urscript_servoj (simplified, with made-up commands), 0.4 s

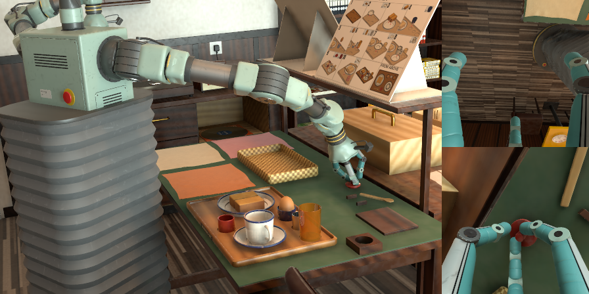R joints 68 65 -100 65 -114 44 27, 535 -617 28, 37 -19 -91, -80 42 -42, 16, tips 0 -16 145, 14 8 145, -14 8 145. L joints 113 65 -86 114 -123 139 -91, 392 343 389, 0 0 -100, 0 -100 0, 142, tips 0 82 147, 71 -41 147, -71 -41 147. Torso joints 410. Base. Camera -1070 -1406 702, 74 60 -30, 62 -78 -6
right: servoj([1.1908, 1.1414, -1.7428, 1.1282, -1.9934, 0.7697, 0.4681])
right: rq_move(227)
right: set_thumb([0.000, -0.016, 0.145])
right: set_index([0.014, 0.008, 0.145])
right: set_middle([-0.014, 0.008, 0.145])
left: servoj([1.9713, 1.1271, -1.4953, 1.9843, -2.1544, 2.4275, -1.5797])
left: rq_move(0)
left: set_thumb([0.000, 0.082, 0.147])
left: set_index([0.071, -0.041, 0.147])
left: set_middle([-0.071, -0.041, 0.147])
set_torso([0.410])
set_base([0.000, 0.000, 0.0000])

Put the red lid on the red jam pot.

right: servoj([1.1940, 1.1452, -1.7435, 1.1354, -1.9989, 0.7724, 0.4721])
right: rq_move(255)
right: set_thumb([0.000, -0.011, 0.144])
right: set_index([0.007, 0.004, 0.143])
right: set_middle([-0.008, 0.004, 0.143])
set_base([0.000, 0.000, 0.0002])
